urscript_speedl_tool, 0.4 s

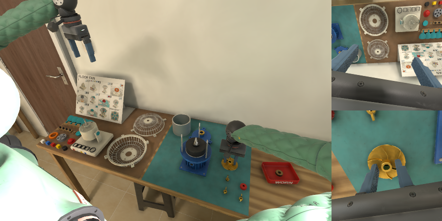R 261 767 582, 0 100 0, -93 0 38, 34. L -358 237 739, 0 100 0, -78 0 63, 110. Base. Camera 1571, -5 59 81, 100 8 0

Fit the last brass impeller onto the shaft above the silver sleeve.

speedl(in_tool([-0.001, 0.000, -0.005, 0.00, 0.00, 0.00]), a=5) # right
rq_move(231) # right
speedl(in_tool([0.000, 0.000, 0.000, 0.00, 0.00, 0.00]), a=5) # left
rq_move(0) # left
set_base([0.000, 0.000, 0.000])
